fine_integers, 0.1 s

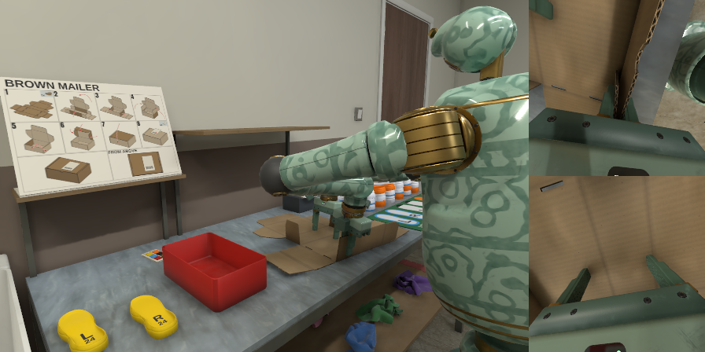R 589 -27 16, 0 14 -99, 100 0 0, 100. L 405 64 31, 17 0 -99, -99 -1 -17, 11. Base. Camera -213 759 422, 83 -54 -17, -55 -84 -2
58942,-2666,1610,-21507,-21507,-1453,9961,40451,6352,3075,-21419,21283,-1829,1057,0,0,0

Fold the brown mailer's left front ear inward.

58858,-2668,713,-21489,-21425,-1410,9994,40082,6292,2832,-21379,21503,-1775,2156,-13,-13,0
